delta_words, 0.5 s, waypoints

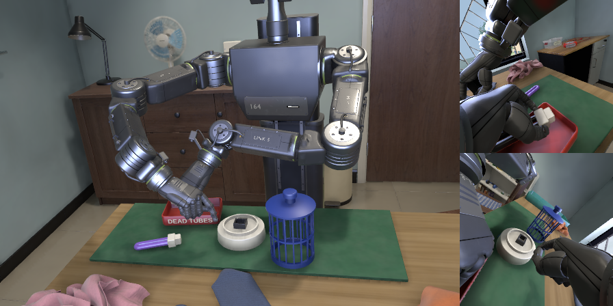R -124 500 809, 14 99 3, 91 -12 -40, 0, tips 27 65 80, 23 82 105, 4 34 53, -8 31 49, -18 31 46. L -177 512 934, -44 88 15, 41 5 91, 15, tips 13 -20 105, 12 -57 105, 5 -38 53, -9 -36 47, -18 -35 42. Camera 1357, -4 39 92, 100 9 0

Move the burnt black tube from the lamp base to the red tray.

R left 55 down 16 away 4 tipaway 12 cw 34 tipright 10t500501499i501511496m500500500r500500500l500500500 L left 5 down 2 away 3 tipaway 3 ccw 2 tipleft 2 close 15t501483496i502516495m500500500r500501500l500500500
